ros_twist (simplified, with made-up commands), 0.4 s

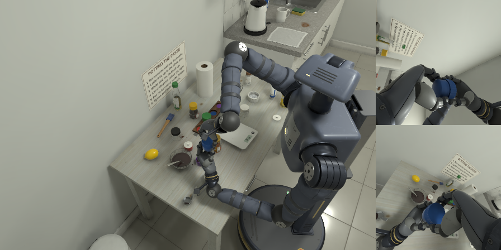R 454 2 1078, 0 0 -100, 62 -78 0, 49, tips 13 15 124, 24 79 125, 6 78 125, -10 43 56, -22 42 51. L 458 2 1044, -28 -24 93, -65 76 0, 41, tips 19 -17 124, 24 -75 126, 5 -72 126, -10 -43 56, -22 -42 50. Base. Camera 441 720 1957, 9 -67 -73, -100 -6 -7

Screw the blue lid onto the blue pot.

right_twist: {linear: {x: -0.001, y: 0.000, z: 0.000}, angular: {x: 0.01, y: -0.01, z: -0.19}}
right_gripper: {position: 0.034}
right_thumb: {thumb_x: 0.000, thumb_y: 0.000, thumb_z: 0.000}
right_index: {index_x: 0.000, index_y: 0.000, index_z: 0.000}
right_middle: {middle_x: 0.000, middle_y: 0.000, middle_z: 0.000}
right_ring: {ring_x: 0.000, ring_y: 0.000, ring_z: 0.000}
right_little: {little_x: 0.000, little_y: 0.000, little_z: 0.000}
left_twist: {linear: {x: 0.000, y: 0.000, z: 0.000}, angular: {x: 0.00, y: 0.00, z: 0.00}}
left_gripper: {position: 0.027}
left_thumb: {thumb_x: -0.003, thumb_y: 0.000, thumb_z: -0.002}
left_index: {index_x: 0.000, index_y: 0.000, index_z: 0.000}
left_middle: {middle_x: 0.000, middle_y: 0.000, middle_z: 0.000}
left_ring: {ring_x: 0.000, ring_y: 0.000, ring_z: 0.000}
left_little: {little_x: 0.000, little_y: 0.000, little_z: 0.000}
cmd_vel: {linear: {x: 0.000, y: 0.000}, angular: {z: 0.000}}
